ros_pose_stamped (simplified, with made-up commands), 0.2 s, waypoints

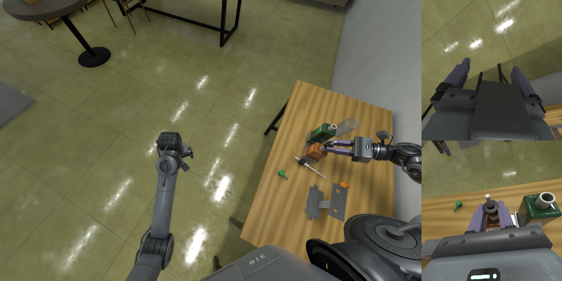R 236 -606 854, 64 59 -50, 68 -74 0, 29. L 462 31 768, 0 0 -100, 0 -100 0, 94. Camera 216 -23 1430, 39 -16 -91, -38 -92 0
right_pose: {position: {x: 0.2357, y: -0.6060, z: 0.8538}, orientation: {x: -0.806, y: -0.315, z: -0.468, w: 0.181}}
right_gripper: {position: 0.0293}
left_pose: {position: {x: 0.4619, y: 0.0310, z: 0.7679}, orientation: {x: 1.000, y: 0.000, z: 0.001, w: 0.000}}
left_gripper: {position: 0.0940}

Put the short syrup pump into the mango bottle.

right_pose: {position: {x: 0.2357, y: -0.6059, z: 0.8479}, orientation: {x: -0.806, y: -0.315, z: -0.468, w: 0.180}}
right_gripper: {position: 0.0233}
left_pose: {position: {x: 0.4618, y: 0.0310, z: 0.7678}, orientation: {x: 1.000, y: 0.001, z: 0.001, w: 0.001}}
